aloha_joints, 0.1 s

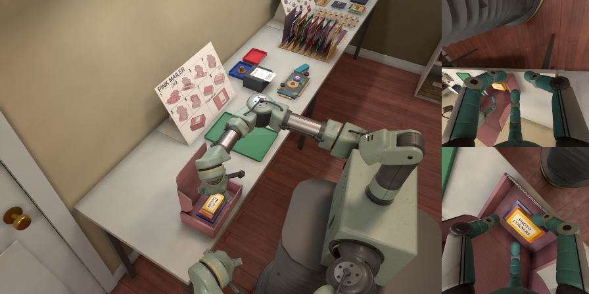R joints 94 10 -95 92 -136 129 123, 482 -47 110, 1 -30 -95, -3 95 -30, 63, tips 0 -39 147, 35 20 146, -34 20 146. L joints 65 68 -50 131 -106 99 127, 362 222 156, 4 -47 -88, -9 88 -47, 35, tips 0 26 147, 23 -13 147, -22 -13 146. Torso joints 265. Base. Camera 228 570 1105, 24 -62 -75, -93 -37 0
[1.128, 1.178, -0.876, 2.287, -1.849, 1.736, 2.210, 0.25, 0.000, 0.026, 0.147, 0.023, -0.013, 0.147, -0.022, -0.013, 0.146, 1.647, 0.168, -1.653, 1.601, -2.374, 2.257, 2.149, 0.44, 0.000, -0.039, 0.147, 0.035, 0.020, 0.146, -0.034, 0.020, 0.146, 0.265, 0.000, 0.000, 0.000]

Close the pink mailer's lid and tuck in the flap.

[1.086, 1.021, -0.907, 2.134, -1.859, 1.656, 2.120, 0.25, 0.000, 0.026, 0.147, 0.023, -0.013, 0.147, -0.023, -0.013, 0.147, 1.718, 0.162, -1.653, 1.692, -2.347, 2.246, 2.047, 0.36, 0.000, -0.033, 0.146, 0.027, 0.015, 0.145, -0.026, 0.015, 0.145, 0.265, 0.000, 0.000, 0.000]
